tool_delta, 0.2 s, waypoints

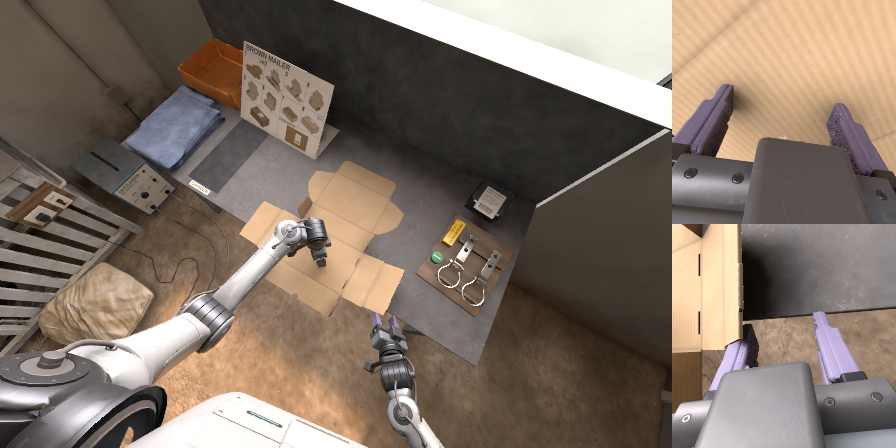R 156 890 21, 2 70 71, 87 34 -36, 55. L -64 914 247, 0 100 0, 26 0 -97, 93. Base. Camera 1729, 0 93 36, 100 0 0

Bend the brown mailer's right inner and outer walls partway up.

R518464484490495498501 L499501508500500500499 B500500500
